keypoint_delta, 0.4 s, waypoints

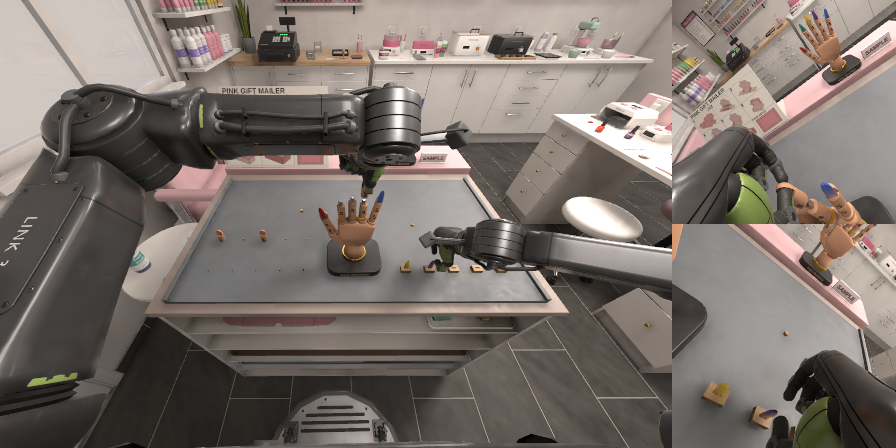R 257 482 339, 0 100 -1, 9 1 100, 9, tips 18 30 106, 18 64 108, 7 44 74, -10 41 66, -21 39 60. L 58 279 385, -3 99 16, 10 17 -98, 0, tips 17 -35 106, 19 -55 108, 6 -45 63, -10 -42 56, -22 -42 51. Base. Head -1 46. Camera 543, 0 72 70, 100 0 0

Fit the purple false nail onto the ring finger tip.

R499499500500501505500501496t500500500i500500500m500500500r500500499l500500500 L500502500501501496500500505t501493497i501506497m500500500r500500500l500500500 B500500500 E499500
